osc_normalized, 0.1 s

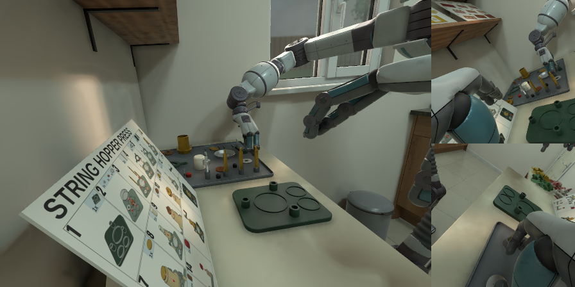R 587 -331 48, 0 0 -100, -10 100 0, 29, tips 24 24 133, 24 92 135, 9 55 93. L 536 192 233, 26 -36 -90, -51 73 -45, 119, tips 21 14 152, 30 -130 154, 6 -130 154. Base. Camera 742 435 344, -1 -95 -30, -100 4 -7

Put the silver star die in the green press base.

[0.024, -0.026, -0.030, 0.000, 0.000, 0.000, 0.51, 0.000, 0.000, 0.000, 0.000, 0.000, 0.000, 0.000, 0.000, 0.000, 0.000, 0.000, 0.000, 0.000, 0.000, 0.000, -1.00, 0.000, 0.000, 0.000, 0.000, 0.000, 0.000, 0.000, 0.000, 0.000, 0.000, 0.000, 0.000]
